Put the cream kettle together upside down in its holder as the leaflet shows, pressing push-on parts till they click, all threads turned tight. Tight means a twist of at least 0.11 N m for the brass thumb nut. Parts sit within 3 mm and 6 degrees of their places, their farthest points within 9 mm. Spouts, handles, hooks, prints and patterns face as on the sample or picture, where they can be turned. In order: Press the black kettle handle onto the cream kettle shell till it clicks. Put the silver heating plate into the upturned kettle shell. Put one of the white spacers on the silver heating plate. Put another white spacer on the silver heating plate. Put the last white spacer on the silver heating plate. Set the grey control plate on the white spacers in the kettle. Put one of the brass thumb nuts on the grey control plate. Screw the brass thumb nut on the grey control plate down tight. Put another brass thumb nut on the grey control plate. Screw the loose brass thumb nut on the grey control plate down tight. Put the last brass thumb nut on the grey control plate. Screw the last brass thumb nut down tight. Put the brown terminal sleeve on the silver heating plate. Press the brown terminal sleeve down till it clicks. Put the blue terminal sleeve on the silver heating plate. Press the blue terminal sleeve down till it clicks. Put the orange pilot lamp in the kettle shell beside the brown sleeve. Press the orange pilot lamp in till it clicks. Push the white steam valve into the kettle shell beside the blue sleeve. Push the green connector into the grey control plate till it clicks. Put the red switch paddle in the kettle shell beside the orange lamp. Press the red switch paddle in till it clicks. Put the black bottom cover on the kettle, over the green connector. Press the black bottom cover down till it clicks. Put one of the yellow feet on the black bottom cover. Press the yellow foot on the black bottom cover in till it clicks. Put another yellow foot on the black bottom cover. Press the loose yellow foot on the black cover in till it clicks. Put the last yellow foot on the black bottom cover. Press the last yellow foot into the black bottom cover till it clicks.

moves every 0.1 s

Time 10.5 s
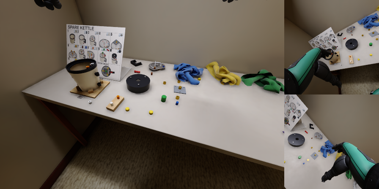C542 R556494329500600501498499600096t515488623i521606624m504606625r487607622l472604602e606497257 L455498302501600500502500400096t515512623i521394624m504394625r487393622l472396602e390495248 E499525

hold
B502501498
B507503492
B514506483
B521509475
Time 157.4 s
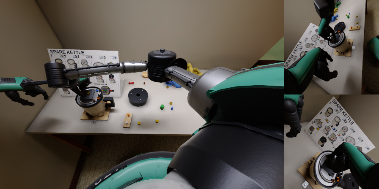C550 R425598332501600502469498595008t515530625i516560626m507545570r490541562l478540556e517551325 L386592314499600500426500433022t515479624i515427625m506457574r490460566l479461560e384552219 E468548

Rt500496500i501504500
Rt493499500i506502500
Rt488503500i511497500
Rt487506500i511494500
Rt493507500i507493500
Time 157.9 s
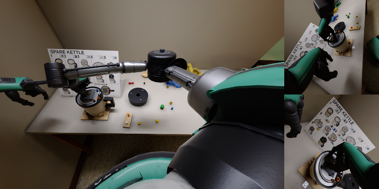C550 R425598332501600502469498595006t503531625i528558626m507545570r490541562l478540556e517551325 L386592314499600500426500433022t515479624i515427625m506457574r490460566l479461560e384552219 E468548

Rt501509500i500492499
Rt507511499i495489497
Rt508512498i493488496
Rt508506499i494491497
Rt509505499
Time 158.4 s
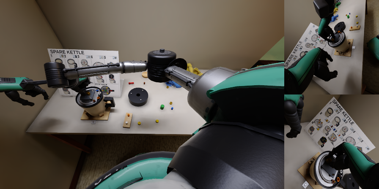C550 R425598332501600502469498595000t506536625i525555626m507545570r490541562l478540556e517551325 L386592314499600500426500433022t515479624i515427625m506457574r490460566l479461560e384552219 E468548

Ri496492497
Rt509507498i496491496
Rt509508497
Rt510508497i496491496
Rt510509497i496490496
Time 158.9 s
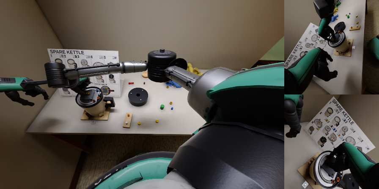C550 R425598333501600502469498595002t510534624i519556626m507545570r490541562l478540556e517551325 L386592314499600500426500433022t515479624i515427625m506457574r490460566l479461560e384552219 E468548

Ri497490496
hold
Rt504497500i499503500
Rt503494500i499506500
Rt502494500i499506500
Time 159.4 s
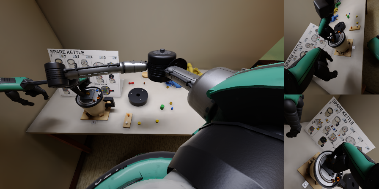C550 R425598332501600502469498595009t516529625i516560625m507545570r490541562l478540556e517551325 L386592314499600500426500433022t515479624i515427625m506457574r490460566l479461560e384552219 E468548

Rt497497500i504503500
Rt490501500i509500500
Rt487505500i512496500
Rt490507500i509494500
Rt497508499i503492499
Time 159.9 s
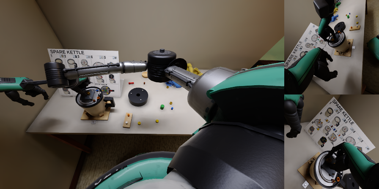C550 R425598332501600502469498595005t503532625i528558626m507545570r490541562l478540556e517551325 L386592314499600500426500433022t515479624i515427625m506457574r490460566l479461560e384552219 E468548

Rt505510499i497490498
Rt509512499i494488497
Rt509507499i494491497
hold
Rt509505499
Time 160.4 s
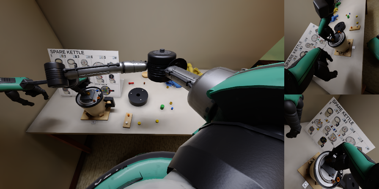C550 R425598333501600502469498595000t507536625i525555626m507545570r490541562l478540556e517551325 L386592314499600500426500433022t515479624i515427625m506457574r490460566l479461560e384552219 E468548

Rt509506498i496492496
Rt509507498i495491496
Rt509508497i495491496
Rt509509497i496491496
Rt509510497
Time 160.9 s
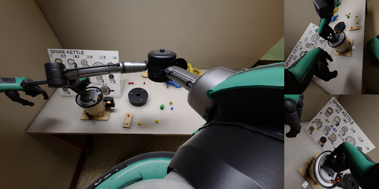C550 R425598333501600502469498595003t511533624i518557625m507545570r490541562l478540556e517551325 L386592314499600500426500433022t515479624i515427625m506457574r490460566l479461560e384552219 E468548

Rt509510497i499490497
Rt505498500i499502500
Rt504495500i499505500
Rt503494500i499506500
Rt498496500i501504500
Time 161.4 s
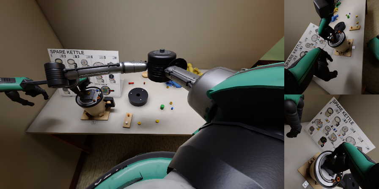C550 R425598332501600502469498595011t516528625i516562625m507545570r490541562l478540556e517551325 L386592314499600500426500433022t515479624i515427625m506457574r490460566l479461560e384552219 E468548

Rt492500500i507501500
Rt487504500i511497500
Rt488507500i511494500
Rt494507500i505493500
R500500500t502509500i499491499
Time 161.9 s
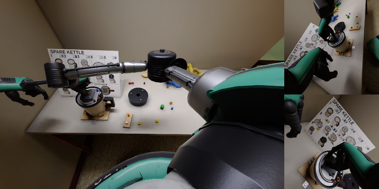C550 R425598332501600502469498595004t503533625i528557626m507545570r490541562l478540556e517551325 L386592314499600500426500433022t515479624i515427625m506457574r490460566l479461560e384552219 E468548

Rt508511499i495489497
Rt509511498i494488496
Rt509506499i495492497
hold
Rt509506498i496492496
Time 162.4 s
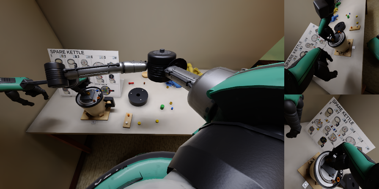C550 R425598333501600502469498595000t507536625i524555626m507545570r490541562l478540556e517551325 L386592314499600500426500433022t515479624i515427625m506457574r490460566l479461560e384552219 E468548

Rt510507498i496492496
Rt510508497i496491496
Rt510508497i496491496
Ri496490496
Rt509510497
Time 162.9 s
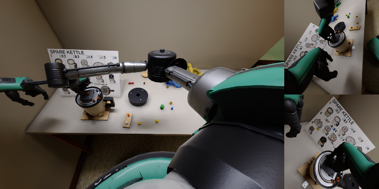C550 R425598333501600502469498595003t512533624i517556625m507545570r490541562l478540556e517551325 L386592314499600500426500433022t515479624i515427625m506457574r490460566l479461560e384552219 E468548

Ri499491497
Rt504497500i499504501
Rt503494500i499506500
Rt501494500i500506500
Rt496497500i505503500
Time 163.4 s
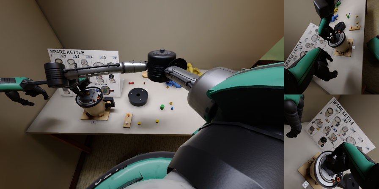C550 R425598332501600502469498595011t515527624i516562625m507545570r490541562l478540556e517551325 L386592314499600500426500433022t515479624i515427625m506457574r490460566l479461560e384552219 E468548

Rt490502500i510499500
Rt487506500i512495500
Rt491507500i508493500
Rt498508500i501492499
Rt506510499i496489498
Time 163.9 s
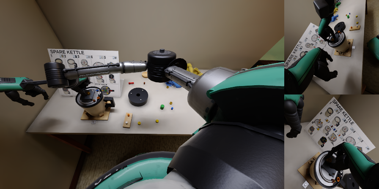C550 R425598332501600502469498595001t504534625i528556626m507545570r490541562l478540556e517551325 L386592314499600500426500433022t515479624i515427625m506457574r490460566l479461560e384552219 E468548

Rt509512498i494488496
Rt509506499i495491497
Ri495492497
Rt509506499
Rt509507498i495492496
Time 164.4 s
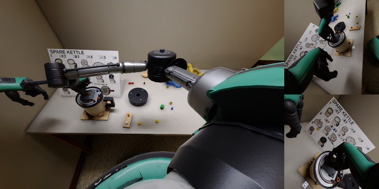C550 R425598333501600502469498595000t507536625i524555626m507545570r490541562l478540556e517551325 L386592314499600500426500433022t515479624i515427625m506457574r490460566l479461560e384552219 E468548

Rt510507498i495491496
Rt510508497i495491496
Rt510509497i496491496
hold
Rt509510497
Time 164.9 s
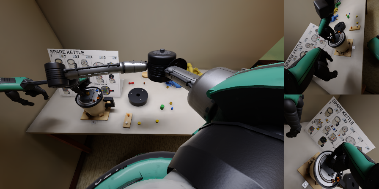C550 R425598333501600502469498595003t512533625i516557625m507545570r490541562l478540556e517551325 L386592314499600500426500433022t515479624i515427625m506457574r490460566l479461560e384552219 E468548

Rt504498500i499502500
Rt503495500i499506500
Rt502494500i499506500
Rt498496500i503504500
Rt492500500i508500500
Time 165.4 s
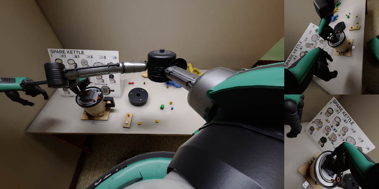C550 R425598332501600502469498595012t514527625i517563625m507545570r490541562l478540556e517551325 L386592314500600500426500433022t515479624i515427625m506457574r490460566l479461560e384552219 E468548

Rt488504500i512496500
Rt488507500i510494500
Rt495508500i504493500
Rt503510499i497491498
Rt509512498i494488497
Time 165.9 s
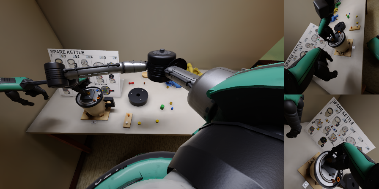C550 R425598333501600502469498595000t505537625i527555625m507545570r490541562l478540556e517551325 L386592314500600500426500433022t515479624i515427625m506457574r490460566l479461560e384552219 E468548

Rt510507499i495490497
Ri496491497
Rt509505499i496492497
Rt509506498i495492496
Rt509507498i495492496
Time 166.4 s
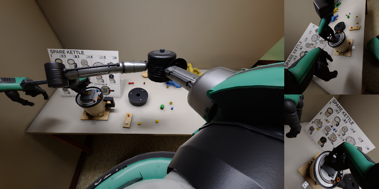C550 R425598333501600502469498595000t508535624i523556626m507545570r490541562l478540556e517551325 L386592314499600500426500433022t515479624i515427625m506457574r490460566l479461560e384552219 E468548

Rt510508498i495491496
Rt510509497i496491496
hold
Rt509510497i499490497
Rt504498500i498502500
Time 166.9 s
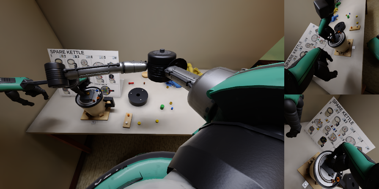C550 R425598333501600502469498595003t513533625i517557626m507545570r490541562l478540556e517551325 L386592314499600500426500433022t515479624i515427625m506457574r490460566l479461560e384552219 E468548

Rt504496500i498504500
Rt504494500i499506500
Rt500496500i501504500
Rt494499500i506502500
Rt488503500i510497500
